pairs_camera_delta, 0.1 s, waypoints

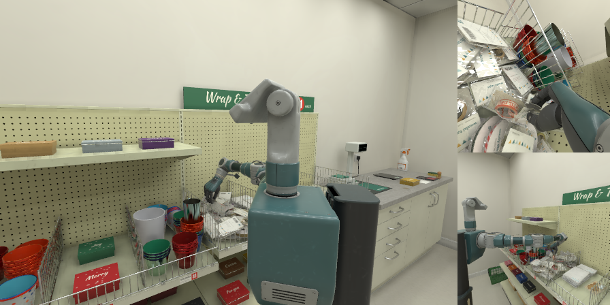R -95 278 1272, -13 93 34, -63 19 -75, 1, tips 15 39 124, 23 56 126, 7 54 125, -10 41 65, -21 39 59. Camera 616, 0 -99 -14

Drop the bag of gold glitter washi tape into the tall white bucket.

position x=-4 y=+3 z=+2 rotation rx=-1.0 ry=-0.2 rz=-1.5 thumb thumb_x=+0 thumb_y=+1 thumb_z=+0 index index_x=+0 index_y=-1 index_z=-1 middle middle_x=+0 middle_y=+0 middle_z=+0 ring ring_x=+0 ring_y=+0 ring_z=-1 little little_x=-1 little_y=+0 little_z=-1
